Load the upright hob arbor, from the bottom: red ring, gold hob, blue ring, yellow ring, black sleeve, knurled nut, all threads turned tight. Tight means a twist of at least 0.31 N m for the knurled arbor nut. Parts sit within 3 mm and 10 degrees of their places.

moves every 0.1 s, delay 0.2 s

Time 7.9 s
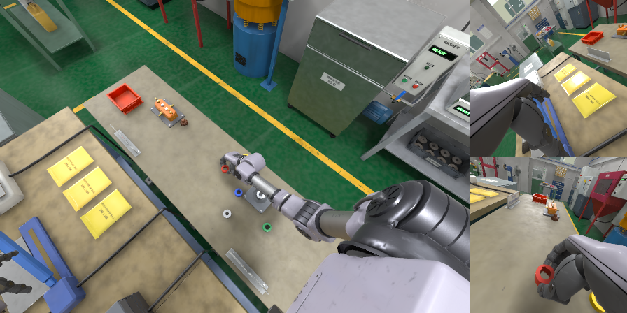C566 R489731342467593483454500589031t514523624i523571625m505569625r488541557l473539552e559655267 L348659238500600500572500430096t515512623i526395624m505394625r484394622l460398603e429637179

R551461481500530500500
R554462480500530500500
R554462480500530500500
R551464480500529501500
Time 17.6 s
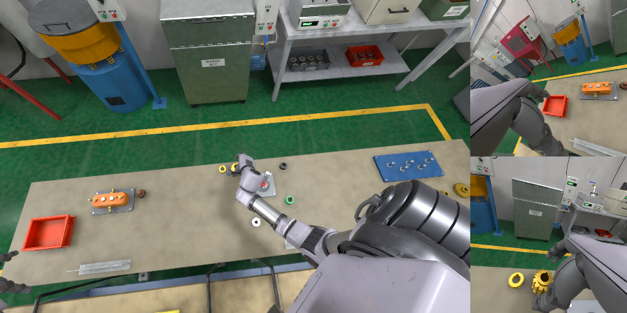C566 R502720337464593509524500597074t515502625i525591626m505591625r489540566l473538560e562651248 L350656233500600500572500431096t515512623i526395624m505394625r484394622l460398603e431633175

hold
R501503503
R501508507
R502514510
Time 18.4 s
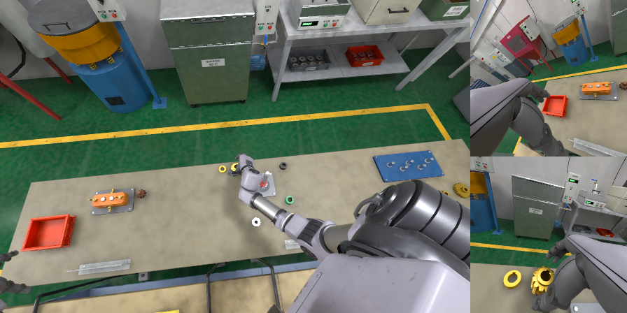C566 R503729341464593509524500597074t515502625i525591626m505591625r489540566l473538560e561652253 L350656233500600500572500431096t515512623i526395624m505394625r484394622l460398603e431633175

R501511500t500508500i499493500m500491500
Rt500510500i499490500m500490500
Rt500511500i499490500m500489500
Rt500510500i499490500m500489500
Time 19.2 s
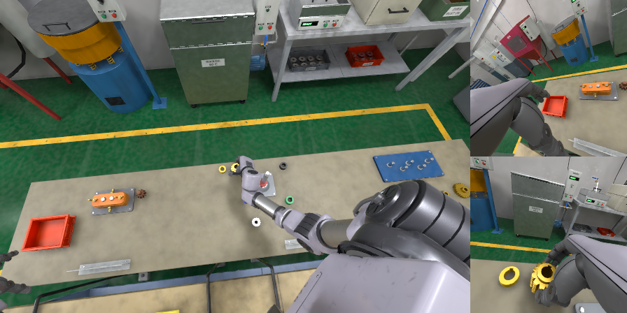C566 R503735342464593509524500597049t514512625i523577626m505576626r489540566l473538560e559651258 L350656233500600500572500431096t515512623i526395624m505394625r484394622l460398603e431633175

R500489500501499500500t504545485i498479495m500480493l500500497
R501477501501498500500t505546484i498476494m500477492r500500497
R503461500500495501500m500476492r500500497l500500498
R506448497500492500500l500500498
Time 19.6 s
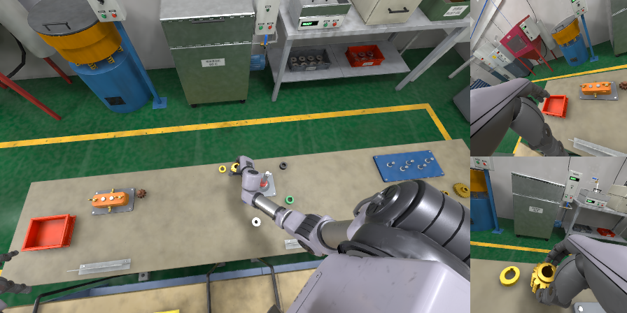C566 R503732342464593509523500597047t513515624i523577625m505577625r489540563l473538557e559652257 L350656233500600500572500431096t515512623i526395624m505394625r484394622l460398603e431633175

R513443493500489500500i498476494r500500497l500500498
R520443489500488500500
R526444486500488500500t507545483r500501497l500501498
R528448484500488500500
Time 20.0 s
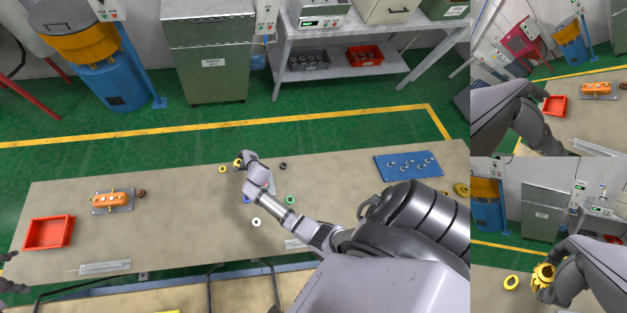C566 R507712339463593504511500599046t513515624i523577625m505577625r489541560l473538555e568651250 L349656233500600500572500431096t515512623i526395624m505394625r484394622l460398603e431633175

R531451483500488500500
R535453481500488500500t508545484r500501498l500501498
R540462478500489500500
R540472477500489501500
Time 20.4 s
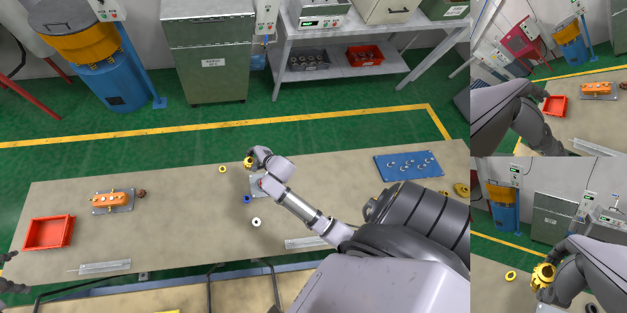C566 R519692332463593498494500600046t513516624i523577625m505577625r488542557l473539553e588647246 L350656233500600500572500431096t515512623i526395624m505394625r484394622l460398603e431633175

R536484479500491501500
R526494485500494500500
R512499492500497500500
hold
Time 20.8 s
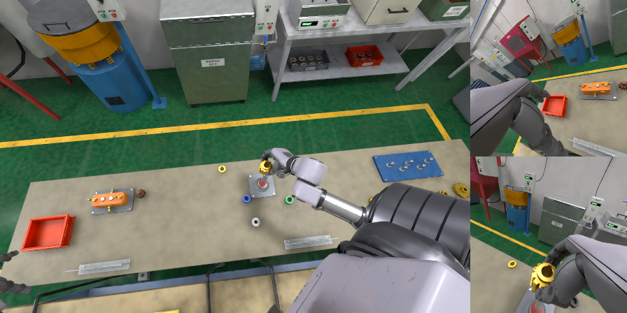C566 R535682323463593493481500598046t515515624i523577625m505576625r488542556l472539551e618630250 L350656233500600500572500431096t515512623i526395624m505394625r484394622l460398603e431633175

hold
hold
R501499501
hold
R501501501
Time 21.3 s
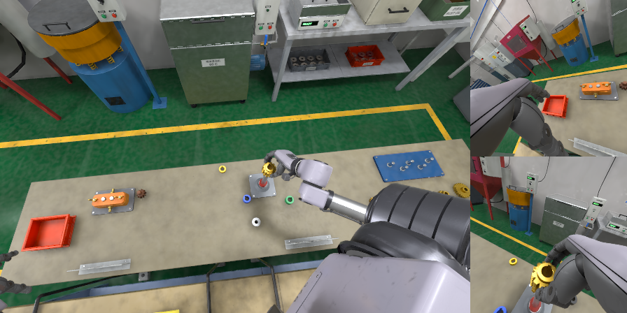C566 R536683321463593492479500598046t515515624i523577625m505576625r488542556l472539551e623625251 L350656233500600500572500431096t515512623i526395624m505394625r484394622l460398603e431633175

R500507500501500498500
R500512500501499497500
R499514499
R501515500
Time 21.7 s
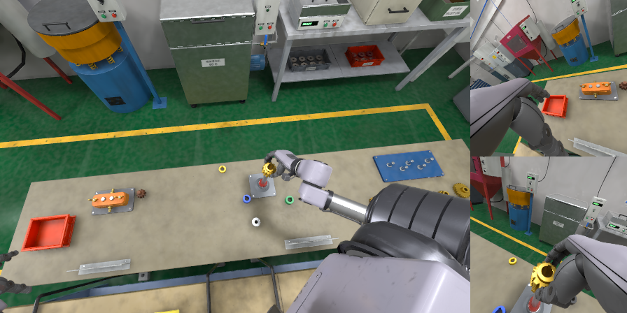C566 R537684321464593492479500598046t515515624i523577625m505576625r488542556l472539551e622626250 L350656233500600500572500431096t515512623i526395624m505394625r484394622l460398603e431633175

R501515500
R500515501
R500515501
R500515500
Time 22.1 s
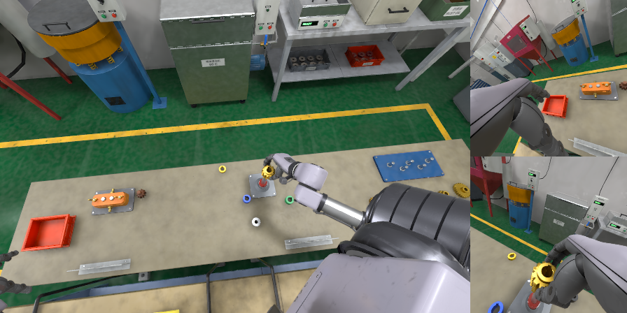C566 R537691321466594492478500598046t515515624i523577625m505576625r488542556l472539551e618630246 L350656233500600500572500431096t515512623i526395624m505394625r484394622l460398603e431633175

R500515500
R501523500
R501537500
R500545500
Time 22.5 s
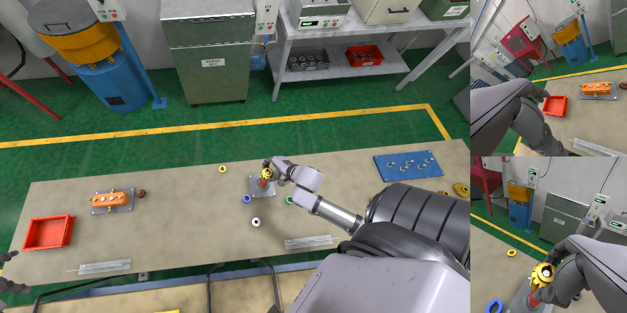C566 R537698321466594492478500598046t515515624i523577625m505576625r488542556l472539551e614633244 L350656233500600500572500431096t515512623i526395624m505394625r484394622l460398603e431633175

R500540500
R501528500t504545483m500476491r500501500l500501500
R500516500
R501509501
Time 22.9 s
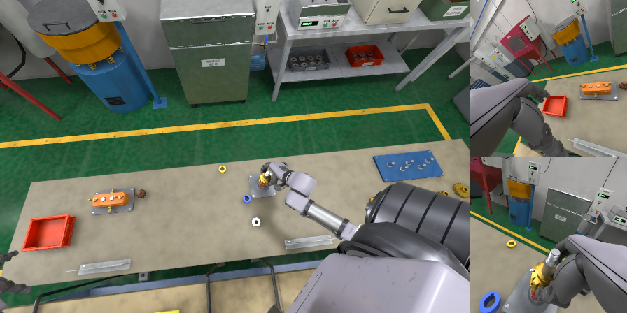C566 R537715321466594492478500598046t515515624i523577625m505576625r488542556l472539551e605638242 L350656233500600500572500431096t515512623i526395624m505394625r484394622l460398603e431633175

R501504501
R501503500t503524495i499488498m500487496
Rt501500500i500500501m500499500
Rt500499500i500501500m500501500
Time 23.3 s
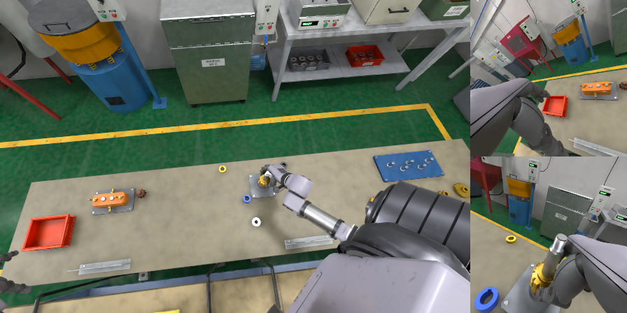C566 R537720321466594492478500598046t514515624i523577625m505576625r488543556l472540551e602640242 L350656233500600500572500431096t515512623i526395624m505394625r484394622l460398603e431633175

hold
Rt500501500i500501500m500501500
Rt499500500i500501500m500501500
R500500500t500496500i500505500m500505500
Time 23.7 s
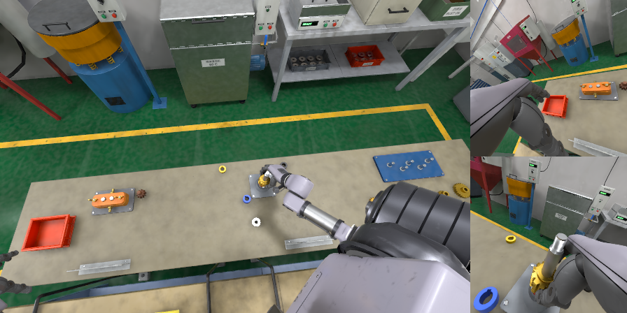C566 R537720321466594493478500598051t514512624i523579626m505578626r488543556l472540551e602640242 L350656233500600500572500431096t515512623i526395624m505394625r484394622l460398603e431633175

Rt500493500i501507500m500509500r500498504l500498504
Rt501495500i501507500r500499505l501497505
Rt501498500i500503500m500503500r500499505l501498506
Rt501501500m500499500r500499505l500499504
Ri500498500r500499505l500500503
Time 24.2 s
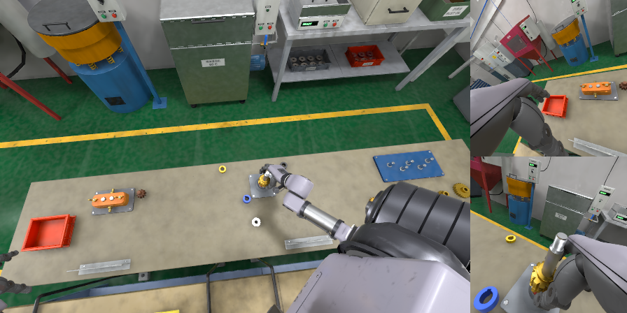C566 R537720321466594492478500598064t514507624i524586626m505586626r488542559l473538554e602640242 L350656233500600500572500431096t515512623i526395624m505394625r484394622l460398603e431633175

Rr500499504
Rt500501500
hold
R500494500t500503500i500498500m500497500
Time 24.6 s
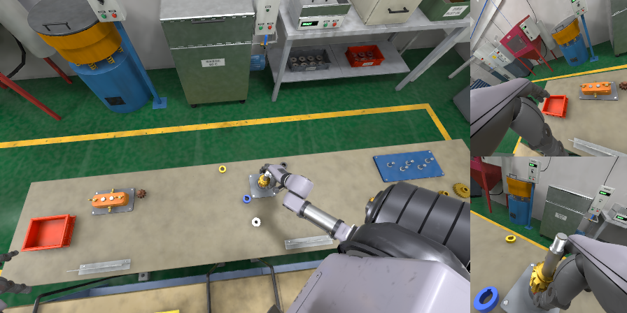C566 R537720321466594492478500598062t515508624i524585626m505586626r489541565l473537559e602640242 L350656233500600500572500431096t515512623i526395624m505394625r484394622l460398603e431633175

R500482500t500505500i500499500
R500465500t501519498i499492499m500491498r500500498l500500499
R500450500t500501500i500498500m500499500r500500501l500500501
R496444500500496499500m500501500
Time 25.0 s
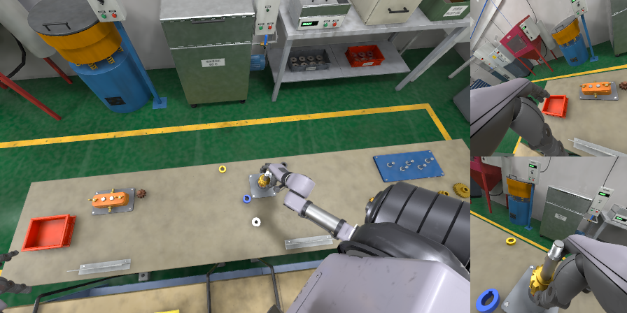C566 R537716321466594492478500598056t515512624i524584626m505583626r489540566l473538559e604639242 L350656233500600500572500431096t515512623i526395624m505394625r484394622l460398603e431633175

R490448500501490497500l500500501
R478465501501485496500
R466489500501483496500
R458512495502482496500
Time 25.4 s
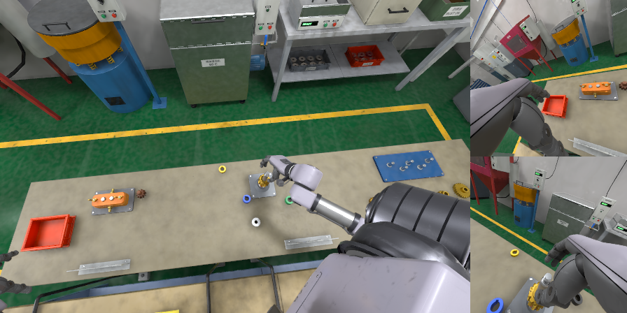C566 R534694321469595491470500595055t515512624i524582626m505582625r489540566l473538560e614633245 L350656233500600500572500431096t515512623i526395624m505394625r484394622l460398603e431633175

R459529485503481495500
R472537472503480495500
R490541460503479495500
R504544457504479496500
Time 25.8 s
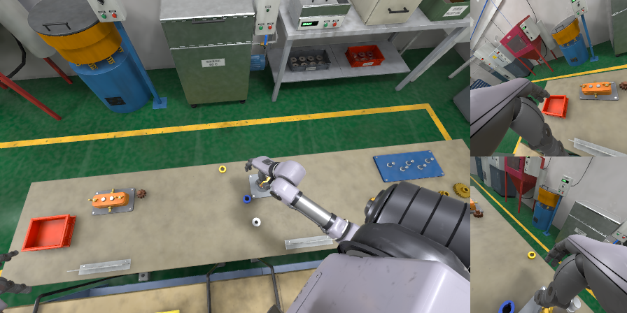C566 R519700317479597487446500584055t515512624i524582626m505582625r489540567l473538560e598643243 L350656233500600500572500431096t515512623i526395624m505394625r484394622l460398603e431634175

R508549464504479496500
R505547477504482496500
R503540489503485497500
R501526496502491499500
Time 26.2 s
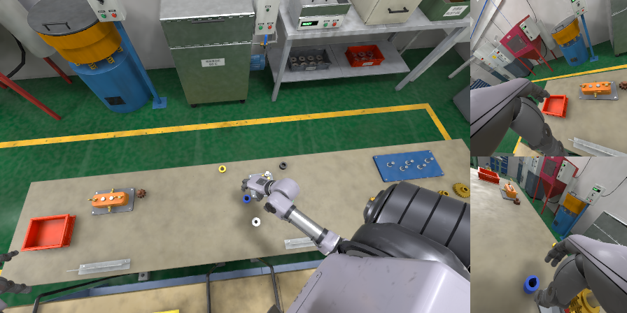C566 R519719301489599487424500565055t515511624i524582626m505582625r489540567l473538560e590643233 L350656233500600500572500431096t515512623i526395624m505394625r484394622l460398603e431633175

R501512500501496499500
hold
R500500500
hold
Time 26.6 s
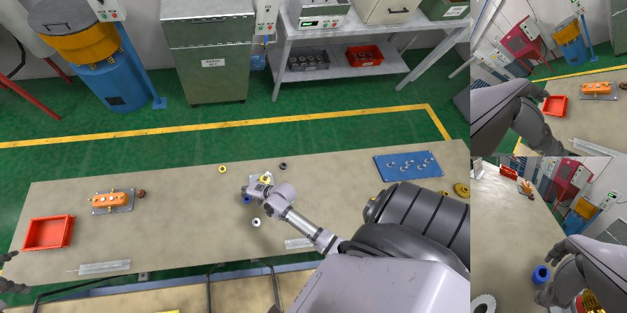C566 R520729300492599489417500556055t515511624i524582626m505582625r489540567l473538560e588645235 L350656233500600500572500431096t515512623i526395624m505394625r484394622l460398603e431633175

R499503501
R495507504
R491513506
R490521506
R491522505t500505500i500497500m500497500
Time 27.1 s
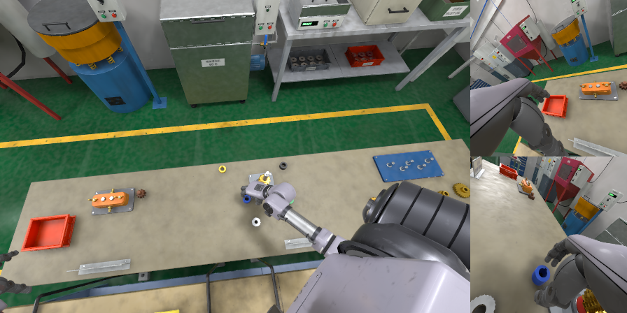C566 R519730300492599489417500556055t515511624i524582626m505582625r489540567l473538560e587646236 L350656233500600500572500431096t515512623i526395624m505394625r484394622l460398603e431633175

R495518503t500508500i499494500m500493500
R499511501t500511500i499491500m500490500
Rt500511500i499489500m500489500
Rt500510500i499489500m500489500
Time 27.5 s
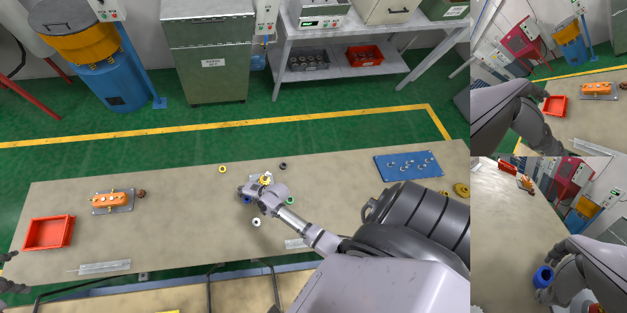C566 R516738302492599488417500556049t515515624i523579626m505579625r489540567l473538560e581648240 L350656233500600500572500431096t515512623i526395624m505394625r484394622l460398603e431633175

Rt500503500i499492500m500489500
R500500500t501507498i500496498m500498498r500500499l500500499
Rt502517495i500493497m500496497r500500497l500500497
Rt503526492i499491497m500494496
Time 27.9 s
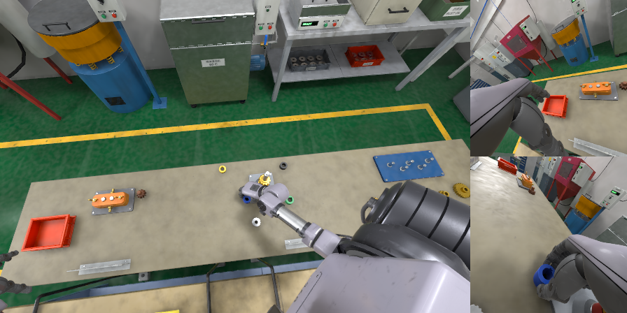C566 R516739302492599489417500556033t515521625i522570626m505569626r489540567l473538560e580648241 L350656233500600500572500431096t515512623i526395624m505394625r484394622l460398603e431633175

R499493500t502523494m500491497r500500497l500500497
R499481500500501501500t502522494i499487497m500489496r500500497l500500498
R501465501500505501500i499486497r500500497l500500498
R504449503500510500500r500500497l500500498
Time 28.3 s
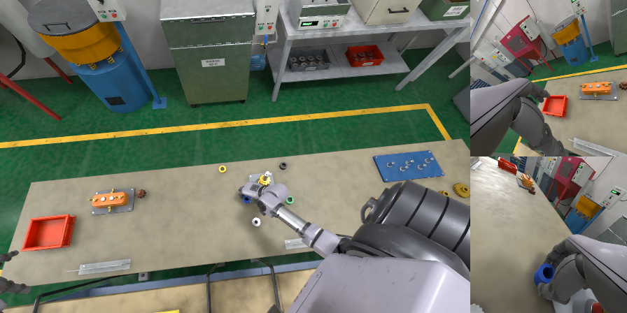C566 R516739302493599489417500556031t515524624i523571626m505570625r489540563l473538557e581648240 L350656233500600500572500431096t515512623i526395624m505394625r484394622l460398603e431633175

R508439506500513500500
R511436510500515500500r500501497l500501498
R516437515500515500500
R518439518500515500500
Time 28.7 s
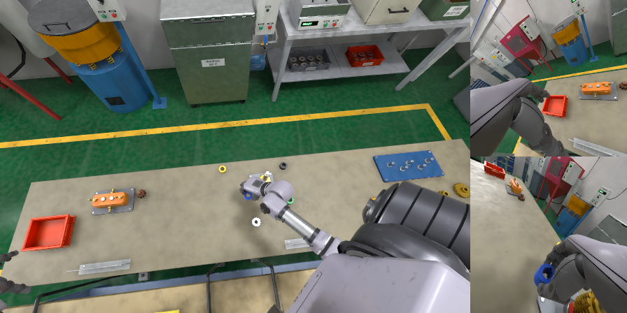C566 R517720303491599490424500565031t515524624i523571626m505570625r489541560l473538554e587645233 L350656233500600500572500431096t515512623i526395624m505394625r484394622l460398603e431633175

R523445522500515500500r500501498l500501498
R529456527500515500500
R531470529500513500500
R528486526500510499500
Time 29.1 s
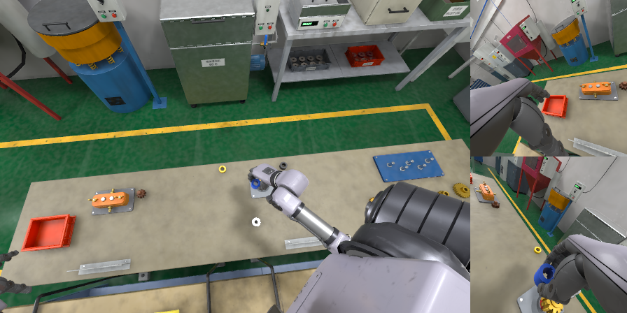C566 R525695311488599492440499580031t515524624i523570626m505570625r488542557l473539552e598641234 L350656233500600500572500431096t515512623i526395624m505394625r484394622l460398603e431633175

R518497517499506500500
R508500508
R502500502500501500500
R499501500
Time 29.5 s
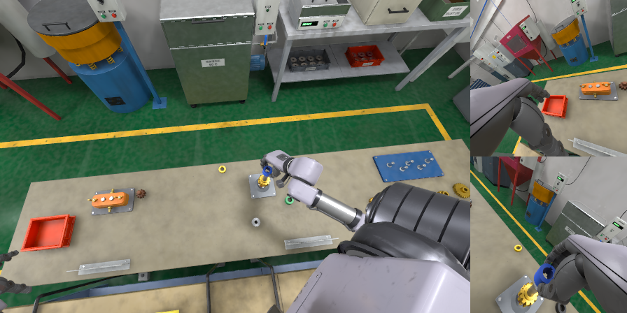C566 R536687321488599493453500588031t515524624i523570626m505570625r488542556l472539551e615633249 L350656233500600500572500431096t515512623i526395624m505394625r484394622l460398603e431633175

hold
R500501500500501500500
R501503498500502500500
R501508497500503500500
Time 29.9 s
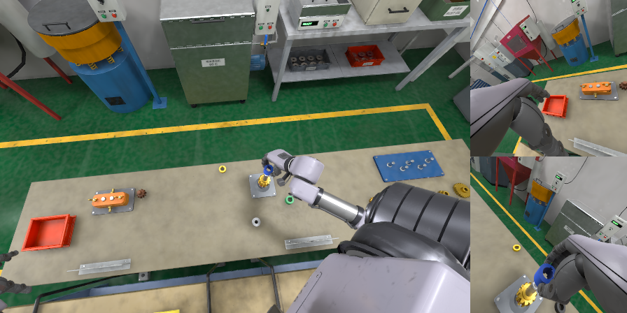C566 R536687321488599493454500589031t515524624i523570626m505570625r488542556l472539551e616632250 L350656233500600500572500431096t515512623i526395624m505394625r484394622l460398603e431633175

R500511498
R500514500
R500516501
R500516500
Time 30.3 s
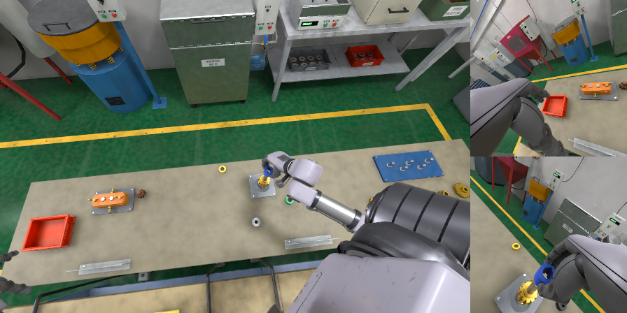C566 R536690321487599494456500590031t515524624i523570626m505570625r488542556l472539551e613634246 L350656233500600500572500431096t515512623i526395624m505394625r484394622l460398603e431633175

R500516500
R500516500
R500517500
R500516500
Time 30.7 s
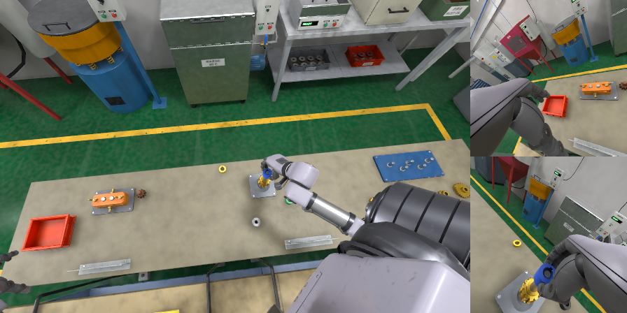C566 R536697321487599494456500590031t515524624i523570626m505570625r488542556l472539551e610636245 L350656233500600500572500431096t515512623i526395624m505394625r484394622l460398603e431633175

R500516500
R500517500
R500518500
R500516500
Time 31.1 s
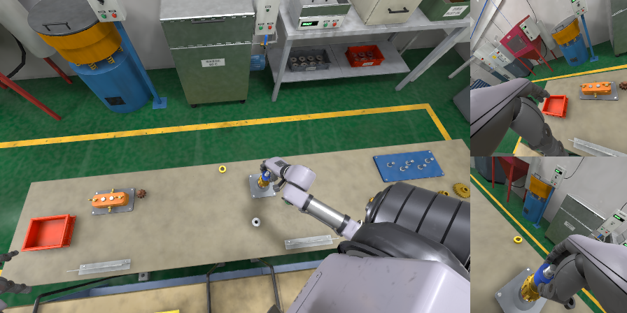C566 R536704321487599494456500590031t515524624i523570626m505570625r488542556l472539551e607638243 L350656233500600500572500431096t515512623i526395624m505394625r484394622l460398603e431633175

R500511500
R500506500
R500503500
R500502500t501511498i500493499m500495499
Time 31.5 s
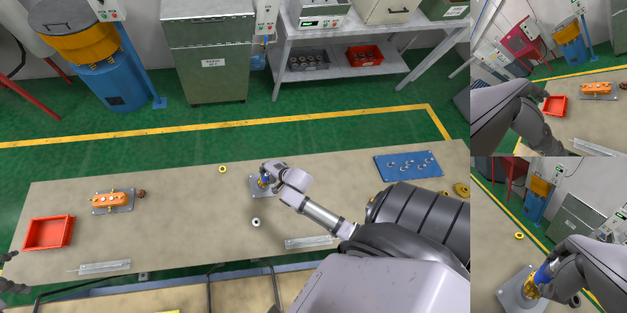C566 R536711321487599494456500590031t515524624i523570626m505570625r488542556l472539551e604639242 L350656233500600500572500431096t515512623i526395624m505394625r484394622l460398603e431633175

Rt500501500i500500501m500500501
Rt500499500i500501500m500501500
hold
Ri500501499m500501499
Rt500499500i500501500m500501500
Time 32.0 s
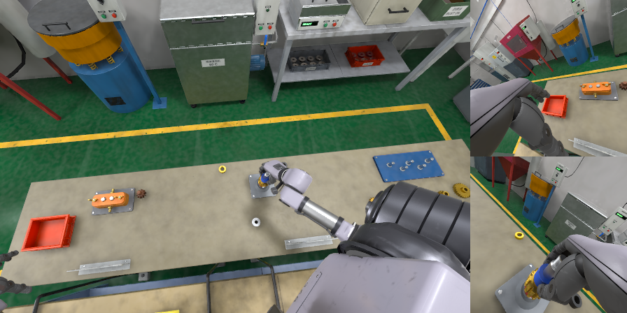C566 R536712321487599494456500590035t514522624i523572626m505571625r488542556l472539551e603640242 L350656233500600500572500431096t515512623i526395624m505394625r484394622l460398603e431633175

Rt500496500i501505500m500505500
Rt500494500m500505500r500499505l500499504
Rt501496500
Rm500501500r500499505l500499505
Rr500499505l500499505
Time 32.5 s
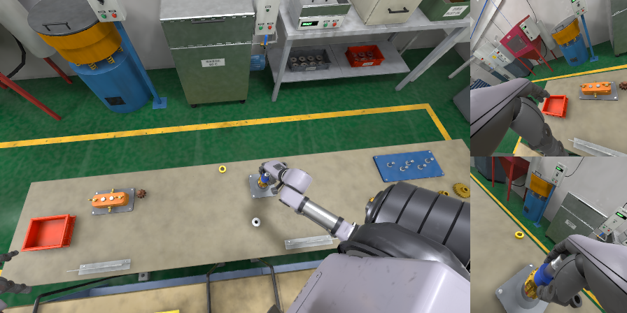C566 R536712321487599494456500590042t514518624i523576626m505576625r488542557l473539552e603640242 L350656233500600500572500431096t515512623i526395624m505394625r484394622l460398603e431633175

Rr500499505
hold
Rl500500501
Rt500501500
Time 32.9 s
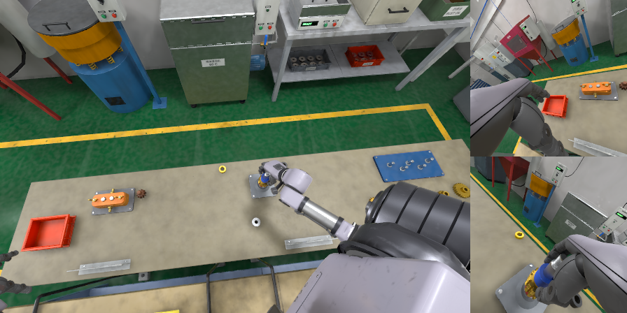C566 R536712321487599494456500590045t515516624i523577626m505577625r489540564l473537558e603640242 L350656233500600500572500431096t515512623i526395624m505394625r484394622l460398603e431633175

R506499503t500497500i500503499m500504500
R517497508t500495500i500505499m500506500
R526495514500499500500i500505500
R529495519500497499500
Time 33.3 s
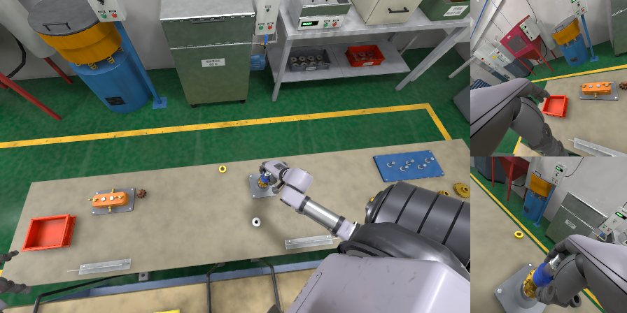C566 R538712321487599494456500590048t515515624i523579625m505579625r489540566l473537559e604639243 L349656233500600500572500431096t515512623i526395624m505394625r484394622l460398603e431633175

R515500523500495499500
R493508527501493498500
R471514532502491498500
R458519535502489497500
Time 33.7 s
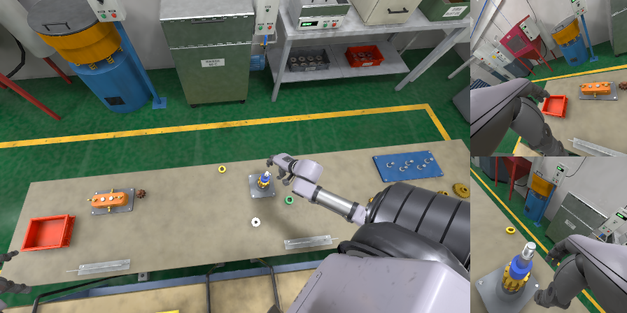C566 R546711330489599493452501588056t515512624i524583625m505582625r489540566l473537559e614633254 L350656233500600500572500431096t515512623i526395624m505394625r484394622l460398603e431633175

R451521530502487497500
R444522521502486497500
R440521510503486497500
R438521501503487497500
